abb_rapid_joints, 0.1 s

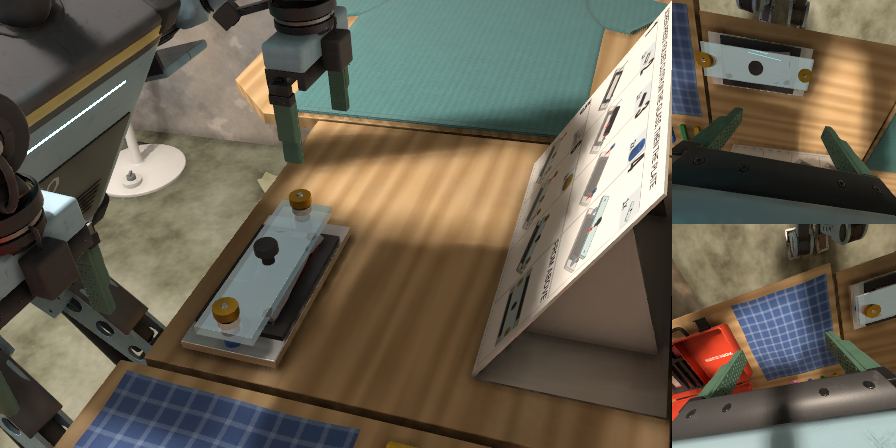R joints 135 63 -73 133 113 -106 74, 359 -261 192, 0 0 -100, 0 100 0, 110. L joints 140 34 -81 115 -70 100 -96, 419 118 202, 0 0 -100, 0 100 0, 110. Torso joints 305. Camera 799 -549 635, -39 70 -60, 90 42 -9
T_ROB_R: MoveAbsJ [135.3,62.7,-72.6,132.8,113.5,-106.1,74.3], vmax, fine, tool0;
T_ROB_R: g_MoveTo 110.0;
T_ROB_L: MoveAbsJ [140.2,34.0,-81.3,115.3,-69.7,100.0,-95.8], vmax, fine, tool0;
T_ROB_L: g_MoveTo 110.0;
Set_torso [305.0];

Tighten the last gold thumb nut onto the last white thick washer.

Stop;
